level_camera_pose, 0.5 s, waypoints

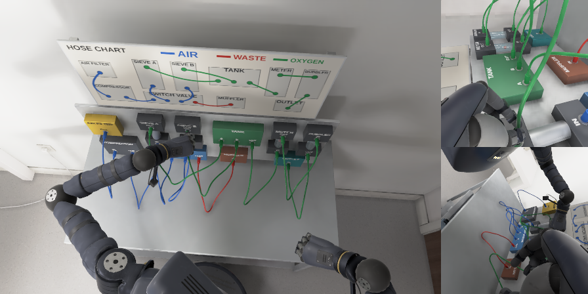R 253 986 130, 7 91 42, -99 0 16, 19, tips 15 23 124, 15 71 126, 6 44 74, -10 40 66, -21 39 59. L -132 1086 529, 6 63 78, -100 0 7, 0, tips 15 -40 125, 16 -55 126, 6 -43 69, -10 -40 61, -21 -39 55. Base. Camera 1442, 0 91 42, 100 1 0
R563747283507591542401500516019t500500500i500500500m500500500r500500500l500500500 L467772382506563578400500507000t500500500i500500500m500500500r500500500l500500500 B500500500

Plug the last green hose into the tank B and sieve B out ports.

R563746282507591542401500516019i500500499 L467772389505563577400499507000t504467483i506530483m500500496r500499496l499499496
